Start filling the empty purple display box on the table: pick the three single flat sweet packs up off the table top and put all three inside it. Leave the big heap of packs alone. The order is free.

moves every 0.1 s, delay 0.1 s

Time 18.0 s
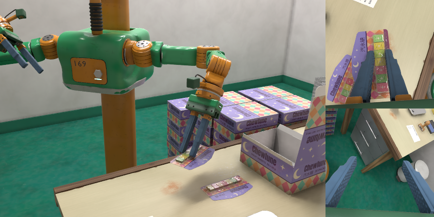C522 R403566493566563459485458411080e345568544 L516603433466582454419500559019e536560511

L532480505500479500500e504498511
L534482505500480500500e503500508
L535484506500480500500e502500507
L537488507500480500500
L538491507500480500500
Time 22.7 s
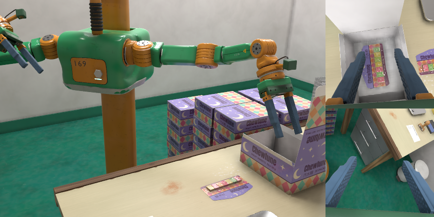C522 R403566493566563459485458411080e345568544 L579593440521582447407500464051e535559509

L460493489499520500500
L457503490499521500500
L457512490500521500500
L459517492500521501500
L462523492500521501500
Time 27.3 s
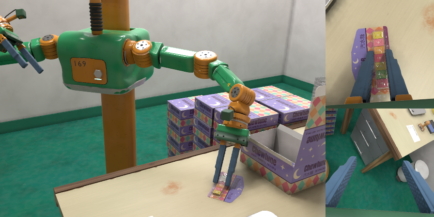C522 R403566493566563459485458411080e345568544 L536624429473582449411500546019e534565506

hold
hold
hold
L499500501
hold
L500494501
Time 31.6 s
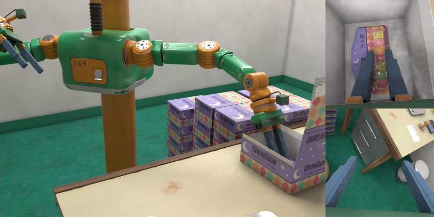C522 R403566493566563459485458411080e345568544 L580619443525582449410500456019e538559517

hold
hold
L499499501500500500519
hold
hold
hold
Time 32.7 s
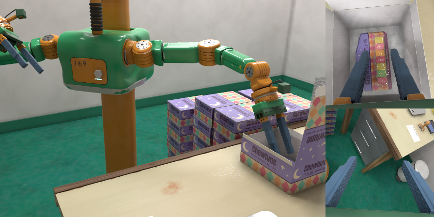C522 R403566493566563459485458411080e345568544 L580609444525582449410500455038e538557518

L485452514
L482459517
L480465517
L482472515
L485480512
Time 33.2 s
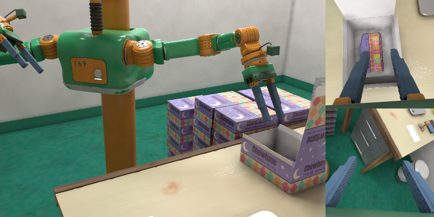C522 R403566493566563459485458411080e345568544 L572587451526582449411500455038e539553527

L490488508
L495494504
hold
L499500501
hold
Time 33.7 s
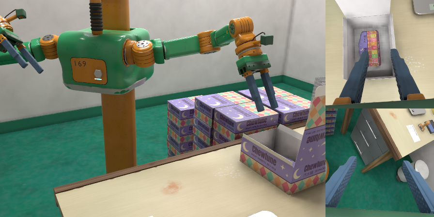C522 R403566493566563459485458411080e345568544 L569582453526582449411500455038e539552529

hold
hold
hold
hold
hold
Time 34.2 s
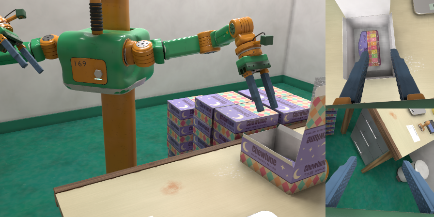C522 R403566493566563459485458411080e345568544 L569583453525582449411500455038e539552530

hold
hold
hold
hold
hold
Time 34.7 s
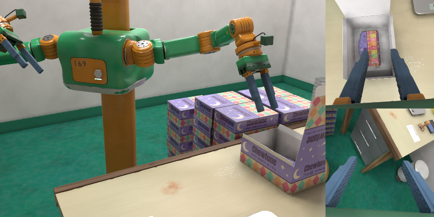C522 R403566493566563459485458411080e345568544 L569583453525582449411500455038e539552529

done
